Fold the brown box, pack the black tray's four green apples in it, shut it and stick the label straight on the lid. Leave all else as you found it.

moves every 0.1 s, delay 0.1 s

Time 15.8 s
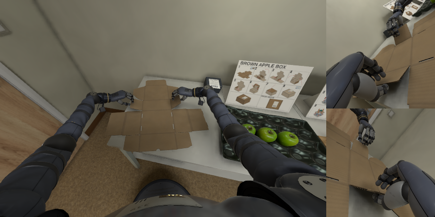C550 R517639391456589513415454525017t514531624i521562625m504562625r488562622l472565609e575605305 L445639385541589521421546459016t515468624i521438625m504438625r488437622l472435609e404597290

R463479497497500490500 L536480503496500508500
R459488497 L541489504498500503500
R458499497500500499500 L542501504
R461509496t502504499 L539510504
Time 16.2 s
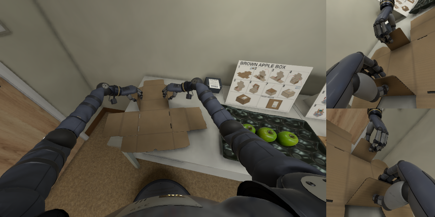C550 R501634390464593511411463527019t513528625i521562625m504562625r487563622l472565609e568603309 L461634386533593517418537457019t514471624i521438625m504437626r488436622l472435609e407595294

R470519496 L529519503t501497500r500502499
R479525497t506510498r500498499 L519526502t505492500r500506498
R487527498t508516498i500499500 L509532502t506488499i500502500m500502499r500508497l500507500
R498531499t505517497i500496499m500498499l500495500 L500526502t503496500i500499500m500501500l500501500
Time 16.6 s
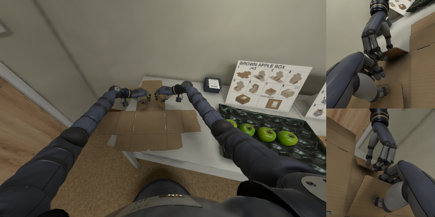C550 R491639391465593511411463526023t513526624i521565626m504564625r486572624l472565609e561604310 L470643388533593516417537458016t515469625i521438625m504437626r488437622l472436609e416599297

R501531498t504523494i499489497m500494498r501491497 L498515501t501499500i500499500m500501500l500499500
Rt506533489i499482494m500490496r502488496 Li500499500
Rt507538485i499479493m501488496 Lt501505501
Ri499479493r502488496 Lt502506502
